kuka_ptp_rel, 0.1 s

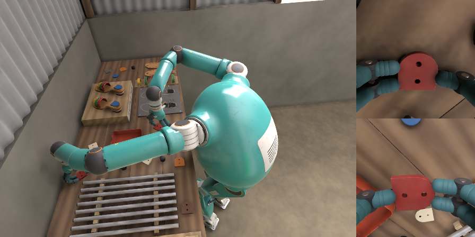R joints 126 20 -81 103 -80 81 110, 321 124 115, -1 0 -100, -100 2 1, 40, tips 0 -31 130, 12 26 130, -12 25 130. L joints 92 85 -91 68 -71 68 -104, 526 525 -1, -2 -3 -100, -25 -97 4, 39, tips 0 31 129, 12 -25 129, -12 -25 129. Torso joints 403. Base. Camera -232 679 956, 43 -56 -71, -82 -57 -4

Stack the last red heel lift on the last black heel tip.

R: GRIP(25.2)
L: PTP_REL {A1 1.62, A2 1.35, A3 0.73, A4 1.34, A5 -0.59, A6 2.22, A7 -0.44}
L: GRIP(24.1)
